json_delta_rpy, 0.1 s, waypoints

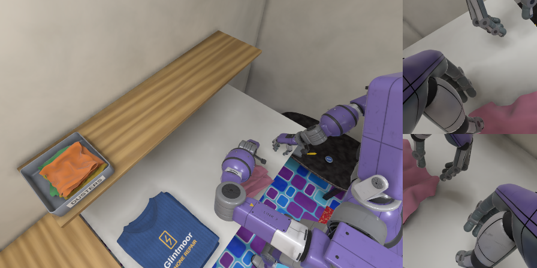R 339 -239 863, -10 6 -99, 99 0 -10, 30, tips 15 24 124, 21 69 125, 4 70 125, -13 69 122. L 442 -128 845, -4 2 -100, -20 98 3, 31, tips 15 -24 124, 21 -70 126, 4 -70 125, -12 -70 121. Base. Camera 304 435 1826, 36 -42 -83, -76 -65 0

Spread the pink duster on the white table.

{"right": {"position": {"x": 0.0, "y": 0.0, "z": -0.1}, "rotation": {"roll": 0.0, "pitch": -0.3, "yaw": 0.7}, "grip": 0.32, "thumb": {"thumb_x": 0.0, "thumb_y": -0.4, "thumb_z": -0.2}, "index": {"index_x": 0.0, "index_y": 0.3, "index_z": 0.0}, "middle": {"middle_x": -0.1, "middle_y": 0.8, "middle_z": 0.3}}, "left": {"position": {"x": 1.0, "y": 0.1, "z": -6.0}, "rotation": {"roll": -0.1, "pitch": -0.3, "yaw": 0.6}, "thumb": {"thumb_x": 0.3, "thumb_y": 0.5, "thumb_z": -0.1}, "index": {"index_x": 0.0, "index_y": -0.2, "index_z": 0.0}, "middle": {"middle_x": 0.1, "middle_y": -0.7, "middle_z": 0.1}, "ring": {"ring_x": -0.2, "ring_y": 0.0, "ring_z": 0.3}}, "base": {"forward": 0.6, "left": -0.6, "turn_left": 0.0}}
